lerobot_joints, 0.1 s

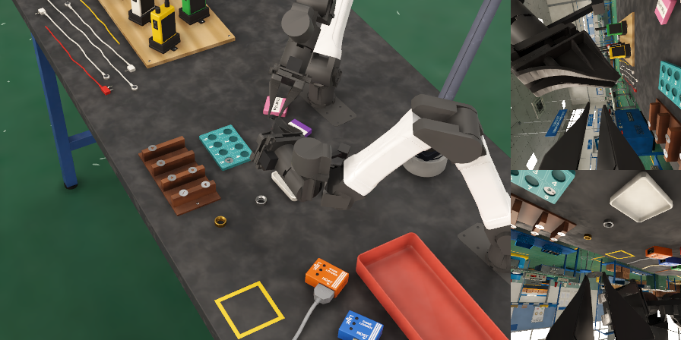R joints 32 -41 136 34 92 -17, 289 -181 1005, 68 37 -64, -64 73 -25, 18. L joints 40 28 115 -57 33 74, 315 -129 1026, -12 -99 4, 32 -7 -94, 16. Camera 1095 893 2207, -40 -57 -71, -82 57 1
{"right_j1.pos": 31.9, "right_j2.pos": -41.1, "right_j3.pos": 136.2, "right_j4.pos": 34.4, "right_j5.pos": 92.3, "right_j6.pos": -17.2, "right_grip.pos": 24, "left_j1.pos": 39.9, "left_j2.pos": 27.8, "left_j3.pos": 115.0, "left_j4.pos": -56.8, "left_j5.pos": 33.1, "left_j6.pos": 74.2, "left_grip.pos": 21}

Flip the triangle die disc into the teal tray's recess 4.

{"right_j1.pos": 25.5, "right_j2.pos": -41.5, "right_j3.pos": 141.6, "right_j4.pos": 31.4, "right_j5.pos": 89.9, "right_j6.pos": -15.3, "right_grip.pos": 23, "left_j1.pos": 39.9, "left_j2.pos": 27.8, "left_j3.pos": 115.0, "left_j4.pos": -56.8, "left_j5.pos": 33.1, "left_j6.pos": 74.2, "left_grip.pos": 21}
